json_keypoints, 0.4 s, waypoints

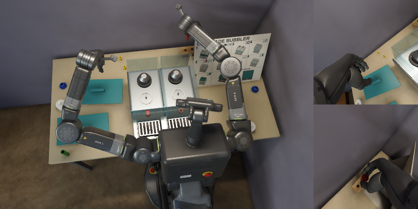R 740 -104 207, 21 19 -96, 35 -93 -10, 17, tips 16 31 124, 23 62 125, 6 64 125, -10 43 56, -22 42 51. L 511 378 312, -9 0 -100, -100 4 9, 28, tips 15 -25 125, 21 -68 125, 4 -68 125, -12 -68 122, -28 -71 109. Base. Camera -116 192 1343, 36 -5 -93, -12 -99 1
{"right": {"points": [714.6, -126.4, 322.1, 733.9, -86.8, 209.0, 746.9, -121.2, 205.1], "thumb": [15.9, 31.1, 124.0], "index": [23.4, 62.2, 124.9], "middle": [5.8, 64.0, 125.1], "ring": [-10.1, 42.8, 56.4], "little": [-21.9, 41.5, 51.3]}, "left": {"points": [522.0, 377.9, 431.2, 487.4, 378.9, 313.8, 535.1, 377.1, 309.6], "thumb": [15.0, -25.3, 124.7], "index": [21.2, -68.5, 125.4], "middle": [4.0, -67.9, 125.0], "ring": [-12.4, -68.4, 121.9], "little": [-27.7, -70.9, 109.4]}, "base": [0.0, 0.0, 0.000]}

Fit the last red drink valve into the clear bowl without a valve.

{"right": {"points": [686.8, -112.9, 390.7, 693.8, -72.3, 277.5, 706.7, -89.5, 274.2], "thumb": [15.9, 48.2, 118.9], "index": [22.5, 55.9, 123.0], "middle": [5.8, 53.5, 121.1], "ring": [-10.3, 42.5, 56.6], "little": [-21.5, 41.5, 51.7]}, "left": {"points": [522.0, 377.8, 431.1, 487.4, 378.8, 313.7, 535.2, 377.0, 309.5], "thumb": [15.1, -25.6, 124.7], "index": [21.4, -68.1, 125.4], "middle": [4.1, -67.8, 125.0], "ring": [-12.4, -68.5, 121.8], "little": [-27.6, -70.3, 109.3]}, "base": [0.0, 0.2, 0.000]}
